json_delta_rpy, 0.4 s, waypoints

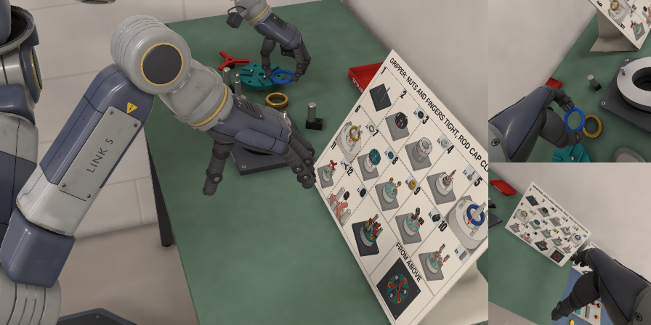R 375 -380 327, 0 0 -100, 100 0 0, 96, tips 15 -12 123, 21 106 124, 4 106 125, -13 107 122, -28 104 102. L 624 224 79, 2 -1 -100, -87 49 -2, 48, tips 15 -12 125, 24 -75 126, 6 -75 126, -10 -41 62, -22 -40 56. Base. Camera 199 -974 865, 20 74 -64, 96 -28 -2

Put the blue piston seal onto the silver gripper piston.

{"right": {"position": {"x": 0.4, "y": 0.0, "z": -0.3}, "thumb": {"thumb_x": 0.0, "thumb_y": 0.1, "thumb_z": 0.0}}, "left": {"position": {"x": -106.4, "y": 8.2, "z": 34.0}, "rotation": {"roll": -0.1, "pitch": 0.6, "yaw": -10.3}, "grip": 0.34, "thumb": {"thumb_x": 0.0, "thumb_y": -4.7, "thumb_z": -0.2}, "index": {"index_x": -0.3, "index_y": 1.2, "index_z": -0.3}, "middle": {"middle_x": 0.0, "middle_y": 2.0, "middle_z": -0.2}, "ring": {"ring_x": -0.1, "ring_y": 0.3, "ring_z": 0.3}, "little": {"little_x": 0.2, "little_y": -0.1, "little_z": 0.0}}}
